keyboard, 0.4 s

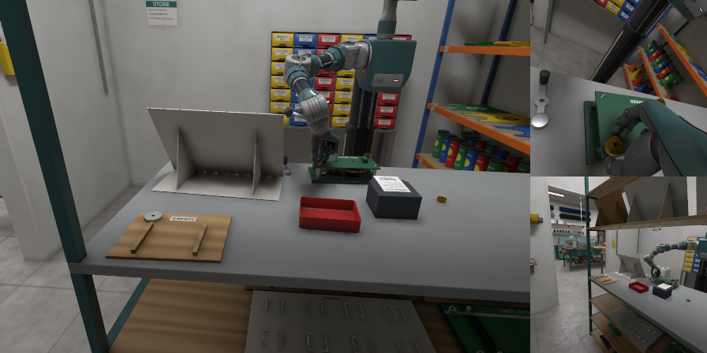R 199 372 1029, -2 100 0, 59 1 81, 34, tips 15 22 124, 24 71 126, 6 71 125, -10 40 66, -22 39 60. Base. Camera 455, 1 39 92, 100 -2 0

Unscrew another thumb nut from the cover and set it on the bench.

> a1 f1 e47
